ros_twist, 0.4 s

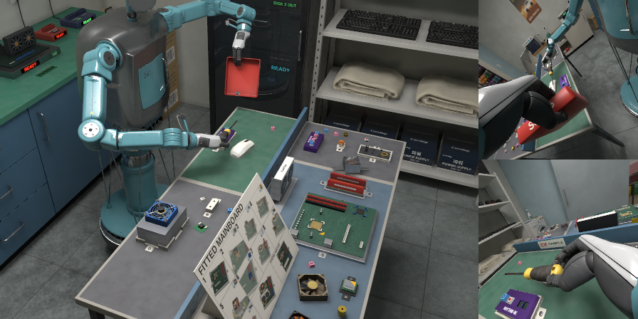R 538 -192 945, 0 88 -48, 100 -1 0, 19, tips 15 28 124, 21 61 125, 4 63 124. L 421 265 1054, 1 -7 -100, -21 97 -7, 0, tips 15 -36 123, 20 -51 124, 4 -51 125. Base. Camera 1206 -1650 1987, -30 76 -58, 93 38 1

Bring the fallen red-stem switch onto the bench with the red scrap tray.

right_twist: {linear: {x: 0.000, y: 0.000, z: 0.000}, angular: {x: 0.00, y: 0.00, z: 0.00}}
right_gripper: {position: 0.004}
right_thumb: {thumb_x: 0.000, thumb_y: 0.000, thumb_z: 0.000}
right_index: {index_x: 0.000, index_y: 0.000, index_z: 0.000}
right_middle: {middle_x: 0.000, middle_y: 0.000, middle_z: 0.000}
left_twist: {linear: {x: 0.000, y: 0.000, z: 0.000}, angular: {x: 0.00, y: 0.00, z: 0.00}}
left_gripper: {position: 0.000}
left_thumb: {thumb_x: 0.002, thumb_y: -0.002, thumb_z: -0.003}
left_index: {index_x: 0.001, index_y: -0.003, index_z: 0.002}
left_middle: {middle_x: 0.000, middle_y: 0.000, middle_z: 0.000}
cmd_vel: {linear: {x: 0.159, y: -0.020}, angular: {z: -0.048}}
